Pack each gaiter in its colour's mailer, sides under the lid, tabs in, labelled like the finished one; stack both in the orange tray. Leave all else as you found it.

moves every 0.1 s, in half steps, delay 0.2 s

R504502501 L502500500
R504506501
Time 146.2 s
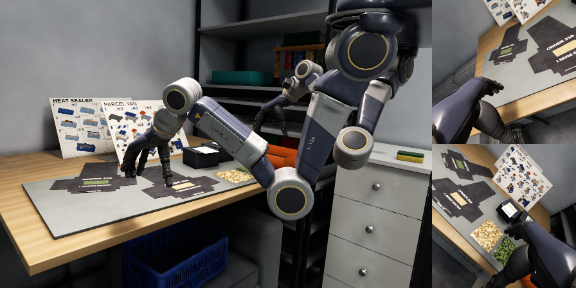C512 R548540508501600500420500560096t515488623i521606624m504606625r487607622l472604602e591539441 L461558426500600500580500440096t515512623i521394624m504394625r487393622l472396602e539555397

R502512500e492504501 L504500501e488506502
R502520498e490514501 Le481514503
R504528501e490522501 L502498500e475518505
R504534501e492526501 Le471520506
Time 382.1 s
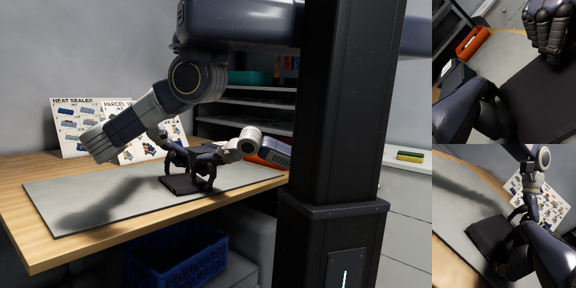C512 R489582485477596517424472558023t515521624i515574626m506544574r490540566l479539560e594572458 L466585517499600500412499453038t513490625i513416625m506457568r491460561l479460555e430540432

R501500510505502505500 L507502493t502504500m500500502r500499502l500500501
R500502512505500505500 Lt502504500i502496500m500500503l500500502
R500502512505500505500t496515497 Lm500500503r500500503
Rt496515496 Li503497500l500500502
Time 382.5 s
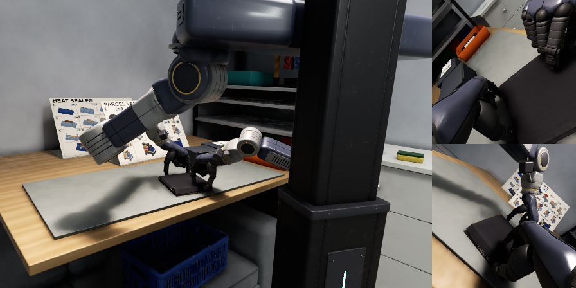C512 R489582486475595518425470558023t515520625i515574626m506544574r490540566l479539560e594572457 L465585517499600500412499453043t513493625i512413625m506457569r490459562l479460556e430540432

Lm500500502
Lr500500501
Ll501500501
Rt498512497 Lm500500501r500500501
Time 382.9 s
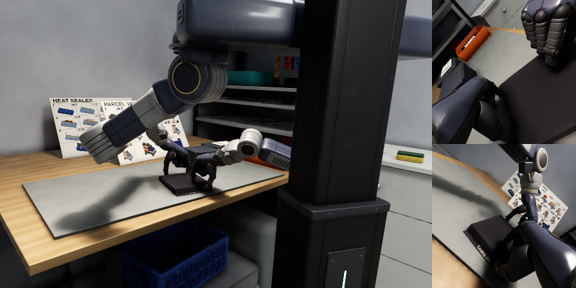C512 R488582486475595519425469558021t514523624i515574626m506544574r490540566l479539560e594572456 L465585517499600500412499453045t512494625i512412625m506457572r490460564l478460557e430540432

hold
Rt498511498
hold
R503504508500500498500t498510498i499499500
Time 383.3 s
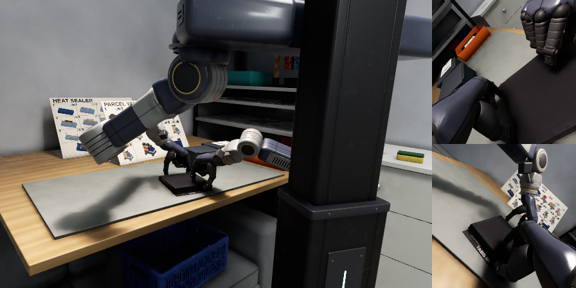C512 R488582486474595519425468558021t514523624i515574625m506544574r490540566l479539560e594572455 L465585517499600500412499453045t512494625i512412625m506457573r490460565l479460558e430540432

R501506508499500496500
R501506508497500494500t498510498
R501506508495500491500
R501506508493502489500
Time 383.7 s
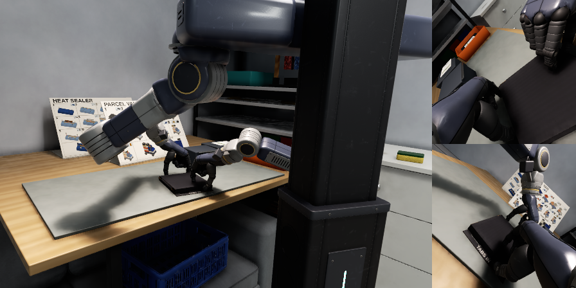C512 R488582487477596517424471558022t514521624i515573625m506544574r490540566l479539560e593572459 L466585517499600500412499453045t512494625i512412625m506457573r490460565l479460558e430540432

R501508508491502489500i500501500
R501510508491500489500t499510498
R501512506493500489500
hold
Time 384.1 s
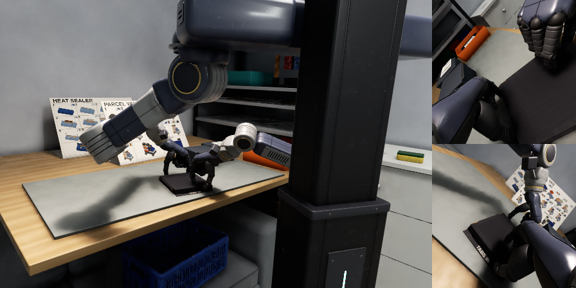C512 R488582487483598512422479559022t514521624i515572625m506544574r490540566l479539560e590569467 L466585517498600500412499453045t512494625i512412625m506457573r490460565l479460558e430539432

R503514505
hold
Ri500502501
Rt499509499
R506514501
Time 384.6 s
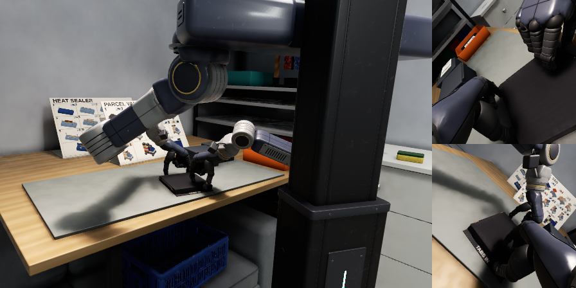C512 R488582487484598511422481560022t515521624i515573625m506544574r490540566l479539560e589569469 L466585517499600500412499453045t512494625i512412625m506457573r490460565l479460558e430540432

R506514497500502498500
R507514495
R507512493500500498500
R507510493t500505499e503498505
R509506491500500500500e504500501
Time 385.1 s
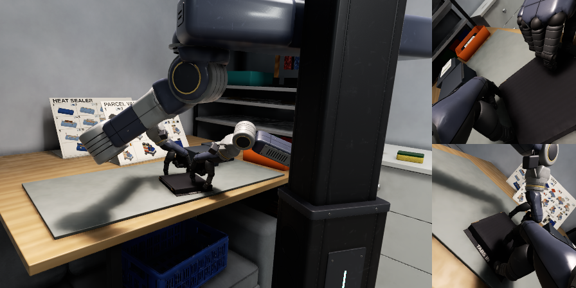C512 R489582486484598512423480560020t514524624i515575625m506544574r490540566l479539560e590570467 L466585517499600500412499453045t512494625i512412625m506457573r490460565l479460558e430540432

R510502489504500503500t500502499i500497500
R510496489507500507500
R509488491507500507500t500500499i500498500 Lt501502500i501498500
R509486491503500505500t500499500
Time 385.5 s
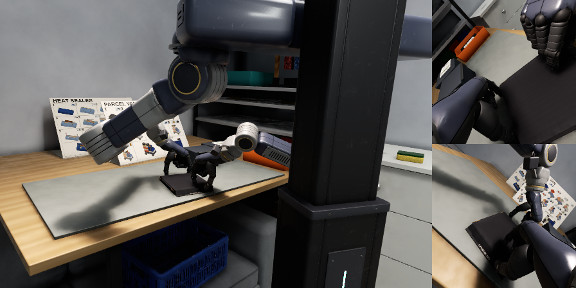C512 R490582484482597514423477559019t515525624i515574626m506544574r490540566l479539560e592571462 L466585516499600500411499454046t514495625i514411625m506457573r490460565l479460558e430540432

R505492495t499498500
Rt500496501
Rt500496501
hold
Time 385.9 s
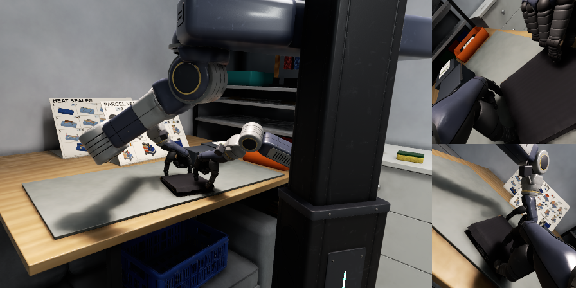C512 R491579483479596516423473559019t515525623i515573626m506544574r490540566l479539560e593571461 L466585516499600499411499454048t515497625i515410625m506457573r490460565l479460558e430540432

Lt500501500i500499500m500500501r500500501l500501501
R502504498495500493500t500499500
R500504500490500486500 Lm500500501r500500501
R500504500488500484500
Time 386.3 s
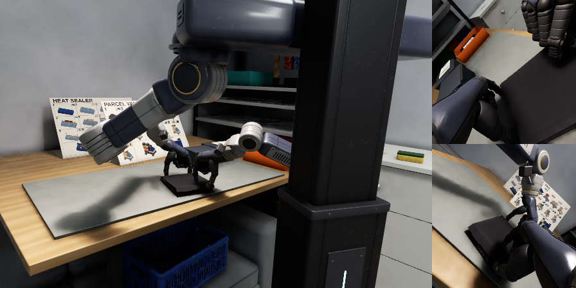C512 R491579483481597515423476559022t515521624i515573626m506544574r490540566l479539560e592571463 L466585516499600500411499454049t515497625i515409625m506457574r490460565l479461559e430540432

R500504500486500484500
R500508500488500484500
R500510500493500489500
R504512499503500505500i500500499
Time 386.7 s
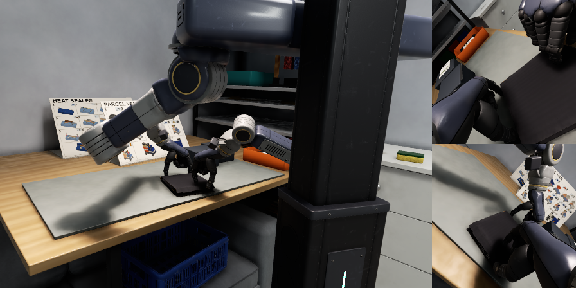C512 R490580483493600505421491561023t515521624i515573626m506544574r490540566l479539560e585567473 L466585516499600500411499454050t515498625i515409625m506457574r490460566l479461559e430540432

R509512495513500520500
R511512493519500525500
R507508495517500523500e540522413
R502504500514500516500
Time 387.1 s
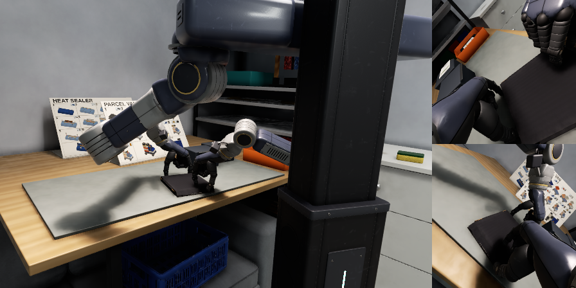C512 R491582483483598513422479560023t515521624i515574625m506544574r490540566l479539560e592571462 L466585516499600500411499454050t515498625i515409625m506457574r490460566l479461559e430540432

R499502508509500509500
R499502510505500507500
R499500510503500505500t500501500i500500501
R499500510
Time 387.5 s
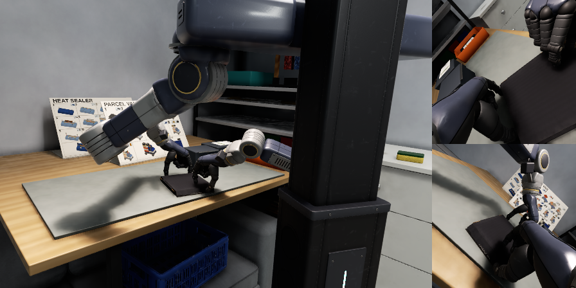C512 R490582484475595519425468558025t515518624i515574625m506544574r490540566l479539560e595573451 L466585516499600500411499454050t515498625i515409625m506457574r490460566l479461559e430540432

R496500512502500502500t500503500
R496502512t499505500i500499500 Lt501500500
R499502510 Li502500501
Rt498508499 Lt502500500
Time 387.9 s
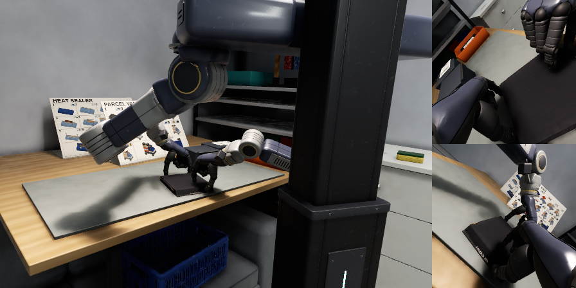C512 R489582486474594520425467557028t516515625i515574626m506544574r490540566l479539560e595572454 L466585516499600500411499454050t513498625i514409625m506457574r490460566l479461559e430540432

R501504504t498510499 Lt503500500
R501504504t497511499
Rt497512499 Lt503500499
Rt497513498 Li503501500
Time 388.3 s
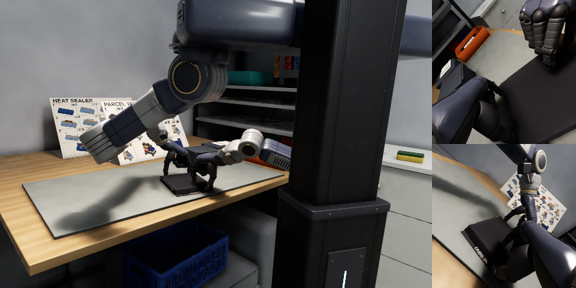C512 R489582487474594520425467557028t517515625i515573626m506544574r490540566l479539560e595572455 L466585516499600500411499454050t514498624i514408626m506457574r490460566l479461559e430540432

Rt497513498 Lt504500500
Rt497513498
Rt497513498 Li503500500
hold
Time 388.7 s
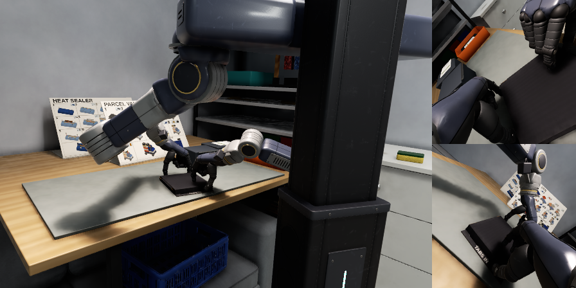C512 R489582487474594520425467557026t516518625i515573626m506544574r490540566l479539560e595572455 L466585517499600500411499454050t514498624i515409625m506457574r490460566l479461559e430540432

R501500506 Lt504499500
R501500506500500500500t497514497
hold
Rt497514497 Li503499500
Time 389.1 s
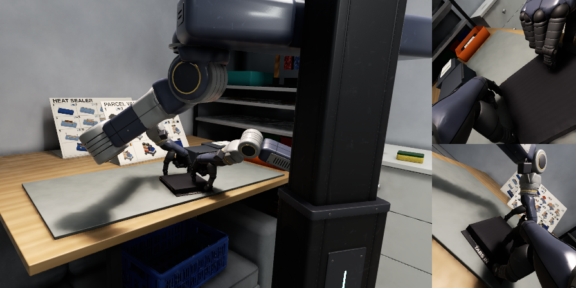C512 R488582487474595519425468558025t515518625i515573626m506544574r490540566l479539560e595572456 L466585517499600500411499453050t515498624i515409625m506457574r490460566l479461559e430540432

R502502498500500500500 L502500498500500500500t504499501
hold
Rt498512498
Rt499510498
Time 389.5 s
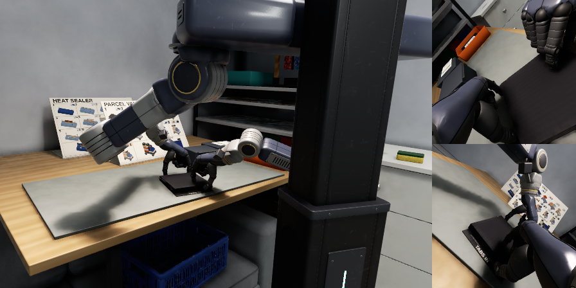C512 R488582486474595519425468558022t514522624i515574626m506544574r490540566l479539560e595572456 L465585517499600500412499453050t515498624i516409625m506457574r490460566l479461559e430539432

Lt503498500i501499500
R503500505t500509499 L507502495
R502500512502500500500 L511502491498502500500
R500500516504502501500i500499499 L514502488498504500500
R500500514t499510499 L514502488
hold
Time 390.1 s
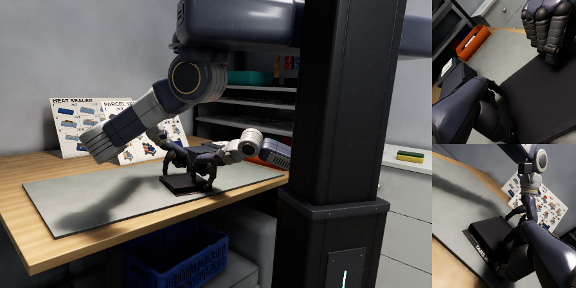C512 R488582487475595519425468557023t515520625i515573626m506544574r490540566l479539560e594572457 L465585517498600500412499453050t514497624i515409625m506457574r490460566l479461559e430539432

Rt498513498 Li503499501
hold
Rt498515497i500500501
R503502505t497515497 Lt505499500
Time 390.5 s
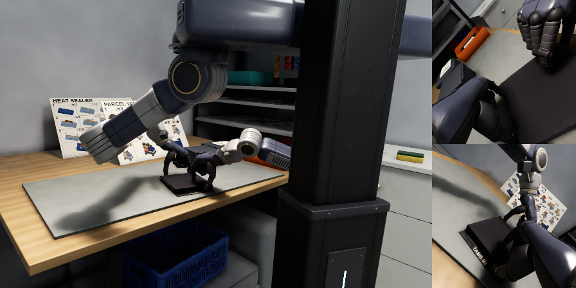C512 R488582488475595520425468558026t516517625i515573625m506544574r490540566l479539560e594572457 L466585516498600500411499454050t514497624i514408626m506457574r490460566l479461559e430540432

R504502503500500500500t497516497 Li504500500
R504502501t497515497
R504502499500500498500 Li504500500
hold
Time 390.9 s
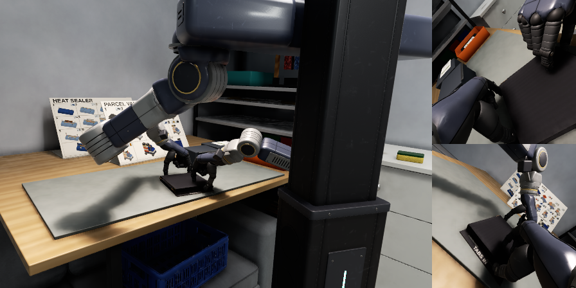C512 R489582487475595519425469558024t515520624i515573626m506544574r490540566l479539560e594572457 L466585516499600500411499454050t515497624i514409625m506457574r490460566l479461559e430540432

R502502502500500500500
Li503500500
Ri500499499
hold
R504502503t497511497i500501499 Lt504500501
R506502503500500498500i500501500
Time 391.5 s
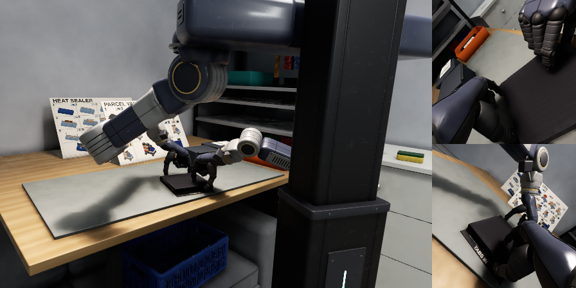C512 R489582487476595519425469558023t515521624i515574625m506544574r490540566l479539560e594572457 L466585516499600500411499454049t515497624i515409625m506457574r490460566l479461559e430540432

R506502503t497509498i500502500
R504502503t498508499 Lt504499500i503500501
R504504503500500500500
Rt498507499
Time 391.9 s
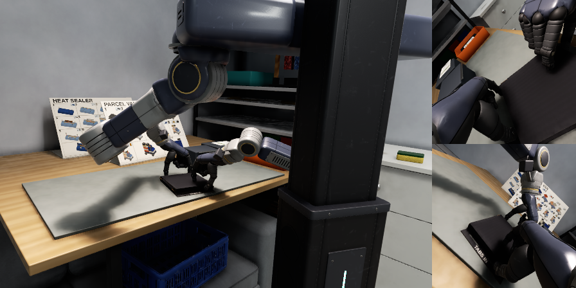C512 R489582486476595518424470558023t515521624i515575625m506544574r490540566l479539560e594572457 L466585516499600500411499454050t516498625i515409625m506457574r490460566l479461559e430540432

Rt498507499i500501501
Rt498506499
Lt503499500
Rt498506499
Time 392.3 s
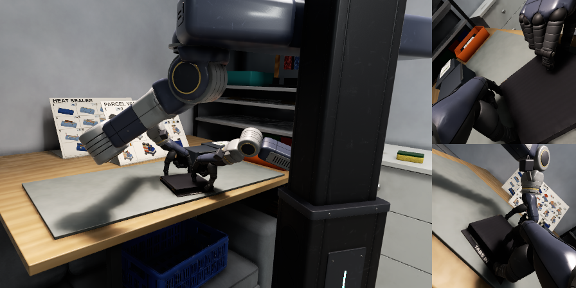C512 R489582486476595518424470558024t515521624i515576626m506544574r490540566l479539560e594572457 L466585516499600500411499454050t516498625i515409626m506457574r490460566l479461559e430540432

Rt498505499 Lt502499500i502500500
hold
R502502502498500498500i500499500
R502504502497500495500t498505500 Lt501499500
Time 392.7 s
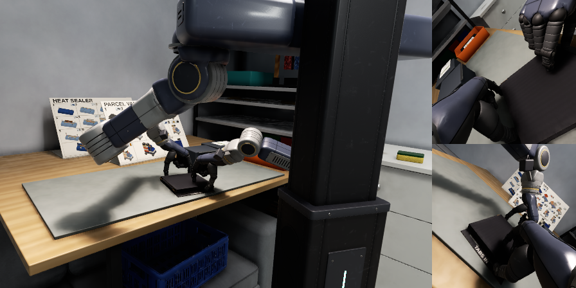C512 R489582486476595518424470558026t515519624i515577626m506544574r490540566l479539560e594572457 L466585516499600500411499454050t516498624i515409626m506457574r490460566l479461559e430540432

R501504504497500495500
R501506504497500495500t498504500i500501500
R502506502497500495500
R504506501497500494500t498503499i500502499 Lt501500500
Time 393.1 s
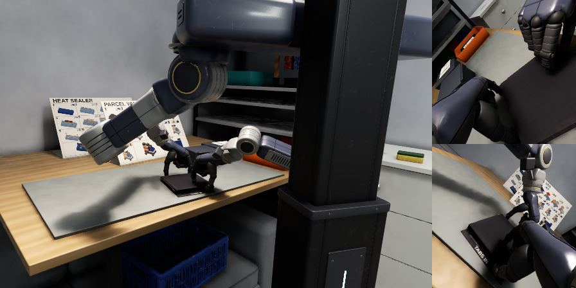C512 R489582486479597516423474559027t515518625i515576626m506544574r490540566l479539560e593571461 L466585516499600500411499454050t516497624i515409626m506457574r490460566l479461559e430540432

R506506501t499502499i501504500 Li501501500
R506504501497500495500i501503500
R506504499t498499499i501506500 Lt500499500
R506504497499500496500t498498500
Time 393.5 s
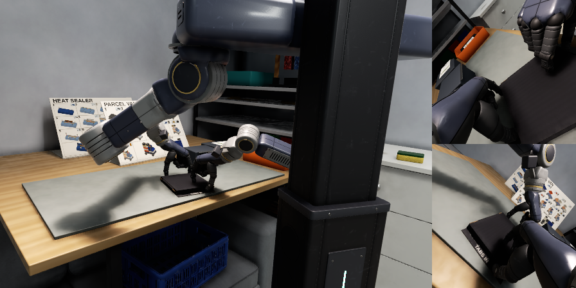C512 R490582486482597514423477559029t515517624i515579625m506544574r490540566l479539560e592570464 L466585516499600500411499454050t516498624i515409625m506457574r490460566l479461559e430540432

Rt498497500i500504500 Lt499500500
hold
Rt499498500
Rt499498500i499498500
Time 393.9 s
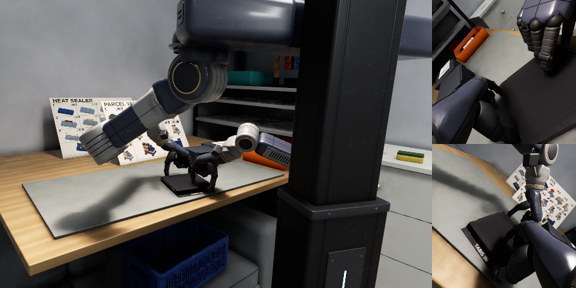C512 R490583486484598513422479559034t514514624i516584625m506544574r490540566l479539560e592570464 L467585516499600499411499454049t515497624i516409625m506457574r490460566l479461559e430540432

Rt500498500i499497500 Li501500500
Rt501498500
R502502498t501498500
Ri500498500
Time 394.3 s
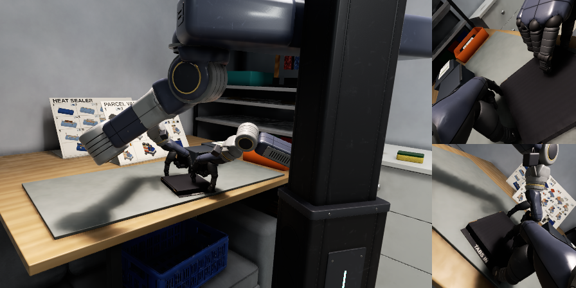C512 R490582486484598513422479559036t514512624i515583625m506544574r490540566l479539560e592570465 L467585516499600499411499454049t515498624i516409625m506457574r490460566l479461559e430540432

Li500499500
R502502498498500500500t501500500i501497500
R502504500496500497500
R502506500497500495500
R502506498497500495500 Li499500500
hold
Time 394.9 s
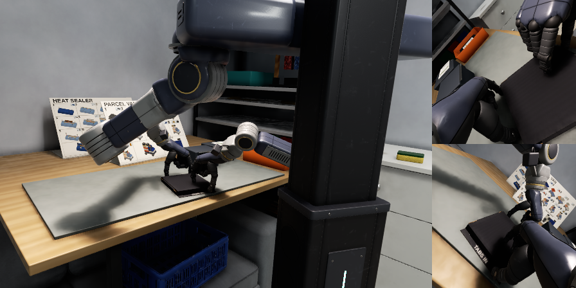C512 R490582486485598512422481560036t515512624i515582625m506544574r490540566l479539560e591569466 L467585515499600499411499454050t515498624i516409625m506457574r490460566l479461559e430540432

R505504497502500500500
R505500495504500503500i500497501
R505496495503500505500
R505490495i500499500
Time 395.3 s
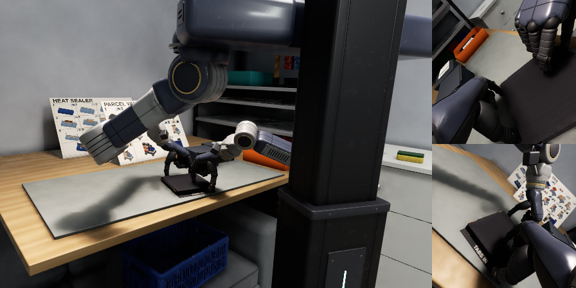C512 R490582486485598512422481560036t515512624i515581625m506544574r490540566l479539560e591570466 L467585515499600499411499455050t515498624i515409625m506457574r490460566l479461559e430540432

R505484495i500501499
R505484495
R505492497i500502500
hold
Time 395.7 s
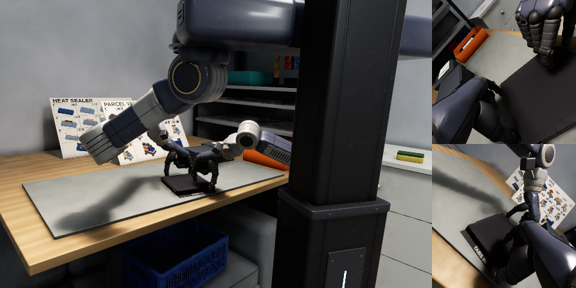C512 R491579485483598513423479560035t515512624i515580625m506544574r490540566l479539560e591570466 L467585516499600499411499455050t515498624i515409625m506457574r490460566l479461559e430540432

hold
hold
R503474496 L499500506
R505448493498500498500 L496496514
R505438491497500495500e458470567 L492482517
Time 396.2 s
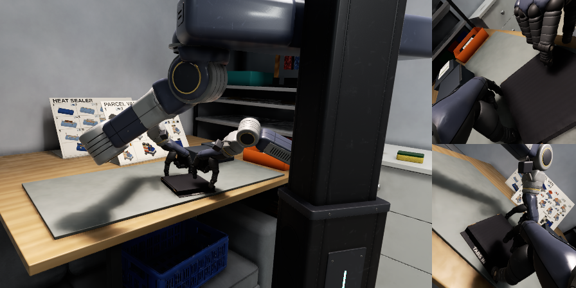C512 R491578485484598513423479560035t515512624i515581625m506544574r490540566l479539560e590569468 L467585516499600499411499455050t515498624i515409625m506457574r490460566l479461559e430540432

R505438491497500495500e455466564 L488464516
R508438489497500495500e452464556 L477448503503500496500
R508444489497500495500 L465438487505500493500
R503466492 L455430478505500491500
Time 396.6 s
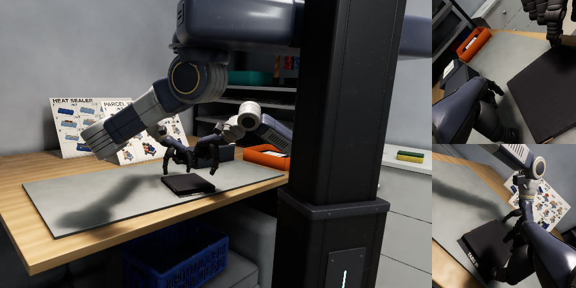C512 R492564483486598511422482560035t515512624i515581625m506544574r490540566l479539560e581563480 L464579519499600499411499455050t515498624i515409625m506457574r490460566l479461559e429536435

L451426473506500489500e477474477
L454432469505494491500e478476469
R504502501 L460440468503486492500e481482463
R504502499 L468452469503476494500
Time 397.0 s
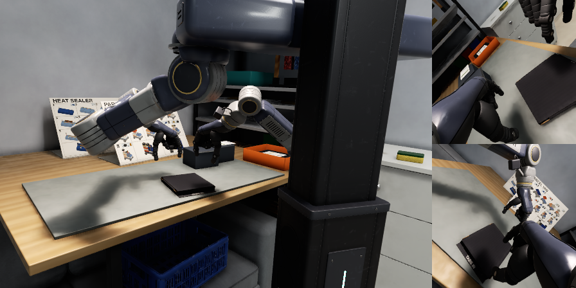C512 R492558482488599510422485560035t515512624i515581625m506544574r490540566l479539560e577560483 L454563515507600504412508454050t515498624i515409625m506457574r490460566l479461559e424532428

L472462470503466496500
L472466468502462498500
L470462468502462498500
L470462466502464498500
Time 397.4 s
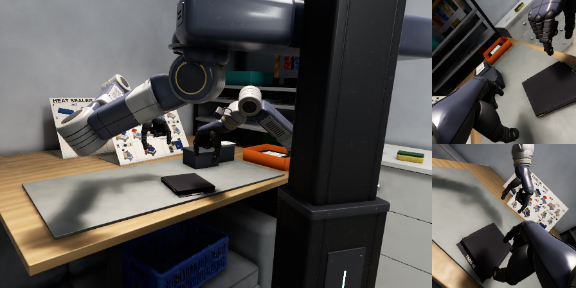C512 R492558482488599510422485560035t515512624i515581625m506544574r490540566l479539560e577560483 L446553508509599508423512437050t515498624i515409625m506457574r490460566l479461559e422532416

L470462466502464498500
L470462468502462498500e496488453
L470462466502462498500e496484453
L470462466502464498500e498484455
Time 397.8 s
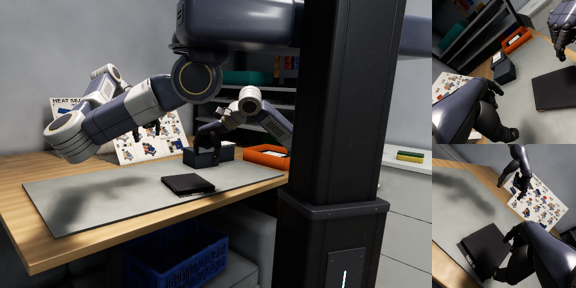C512 R492558482488599510422485560035t515512624i515581625m506544574r490540566l479539560e577560483 L439544501508599513445515418050t515498624i515409625m506457574r490460566l479461559e422532405

L472464468502466498500
L483478479500480498500
L497494494500494498500
hold
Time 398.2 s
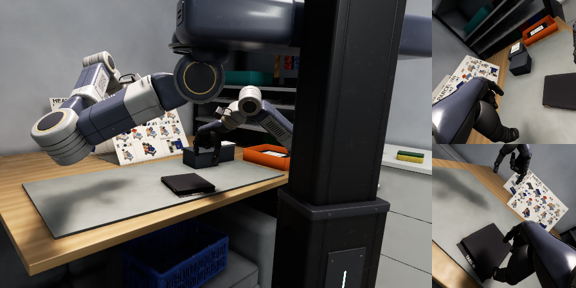C512 R492558482488599510422485560035t515512624i515581625m506544574r490540566l479539560e577560482 L432536494505598516468517407050t515498624i515409625m506457574r490460566l479461559e423530396

hold
hold
hold
B500499502
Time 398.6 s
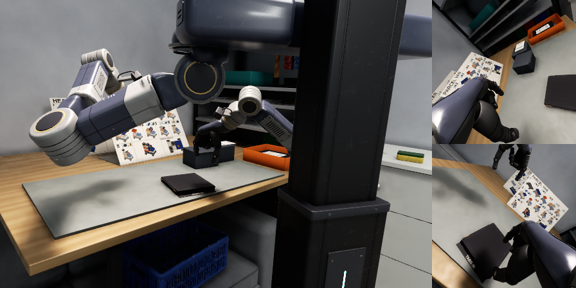C512 R492558482488599510422485560035t515512624i515581625m506544574r490540566l479539560e578560482 L432535494506598516469517406050t515498624i515409625m506457574r490460566l479461559e423530396

B500494509
B501488519
B502481530
L508498499500500502500 B503475539
B503470548
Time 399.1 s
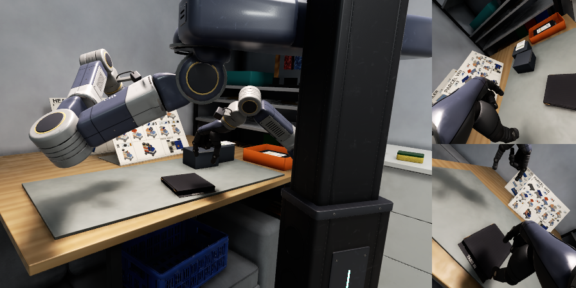C512 R492558481488599509419485557035t515512624i515581625m506544574r490540566l479539560e578560486 L431536491505598517473518405050t515498624i515409625m506457574r490460566l479461559e428530392

B504465555
B505461562
B506458568
B506455572
